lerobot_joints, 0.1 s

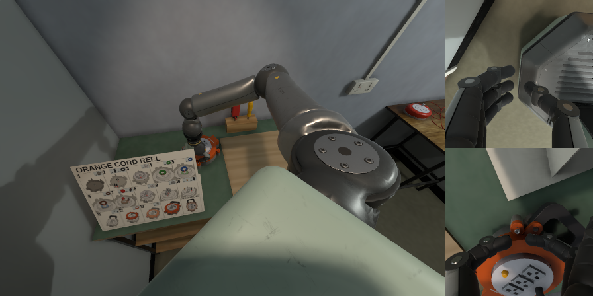R joints 79 50 -104 96 -67 -9 96, 509 -290 865, 2 3 -100, 77 63 4, 17, tips 0 -18 129, 23 99 132, 0 16 131, -23 103 129. L joints 19 24 -128 48 0 -18 -145, 121 283 435, 1 -1 -100, 1 -100 1, 13, tips 0 17 145, 23 -15 147, 0 -15 147, -23 -15 147. Torso joints 819. Base. Head -46 52. Camera 106 -55 1539, 43 -44 -79, -72 -70 0
{"right_j1.pos": 79.5, "right_j2.pos": 49.6, "right_j3.pos": -103.9, "right_j4.pos": 95.6, "right_j5.pos": -66.6, "right_j6.pos": -8.8, "right_j7.pos": 95.6, "right_grip.pos": 13, "right_thumb_x.pos": 0.0, "right_thumb_y.pos": -18.2, "right_thumb_z.pos": 129.2, "right_index_x.pos": 23.0, "right_index_y.pos": 98.8, "right_index_z.pos": 132.5, "right_middle_x.pos": 0.0, "right_middle_y.pos": 16.2, "right_middle_z.pos": 131.2, "right_ring_x.pos": -23.0, "right_ring_y.pos": 102.5, "right_ring_z.pos": 129.2, "left_j1.pos": 19.0, "left_j2.pos": 24.2, "left_j3.pos": -127.9, "left_j4.pos": 48.3, "left_j5.pos": -0.5, "left_j6.pos": -17.8, "left_j7.pos": -145.4, "left_grip.pos": 11, "left_thumb_x.pos": 0.0, "left_thumb_y.pos": 16.5, "left_thumb_z.pos": 144.8, "left_index_x.pos": 23.0, "left_index_y.pos": -14.6, "left_index_z.pos": 146.6, "left_middle_x.pos": 0.0, "left_middle_y.pos": -14.6, "left_middle_z.pos": 146.6, "left_ring_x.pos": -23.0, "left_ring_y.pos": -14.6, "left_ring_z.pos": 146.6, "t1.pos": 819.3, "forward.pos": 0.0, "left.pos": 0.0, "turn_left.pos": 0.0, "pan.pos": -45.7, "tilt.pos": 51.7}

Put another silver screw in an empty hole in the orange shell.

{"right_j1.pos": 79.9, "right_j2.pos": 50.1, "right_j3.pos": -103.8, "right_j4.pos": 95.9, "right_j5.pos": -67.0, "right_j6.pos": -8.6, "right_j7.pos": 95.5, "right_grip.pos": 13, "right_thumb_x.pos": 0.0, "right_thumb_y.pos": -18.4, "right_thumb_z.pos": 129.3, "right_index_x.pos": 23.0, "right_index_y.pos": 102.8, "right_index_z.pos": 128.6, "right_middle_x.pos": 0.0, "right_middle_y.pos": 16.4, "right_middle_z.pos": 131.1, "right_ring_x.pos": -23.0, "right_ring_y.pos": 102.9, "right_ring_z.pos": 129.1, "left_j1.pos": 18.9, "left_j2.pos": 24.2, "left_j3.pos": -127.9, "left_j4.pos": 48.3, "left_j5.pos": -0.4, "left_j6.pos": -17.8, "left_j7.pos": -145.4, "left_grip.pos": 11, "left_thumb_x.pos": 0.0, "left_thumb_y.pos": 16.9, "left_thumb_z.pos": 144.9, "left_index_x.pos": 23.0, "left_index_y.pos": -15.4, "left_index_z.pos": 146.6, "left_middle_x.pos": 0.0, "left_middle_y.pos": -15.4, "left_middle_z.pos": 146.6, "left_ring_x.pos": -23.0, "left_ring_y.pos": -15.4, "left_ring_z.pos": 146.6, "t1.pos": 819.4, "forward.pos": 0.0, "left.pos": 0.0, "turn_left.pos": 0.0, "pan.pos": -45.7, "tilt.pos": 51.7}
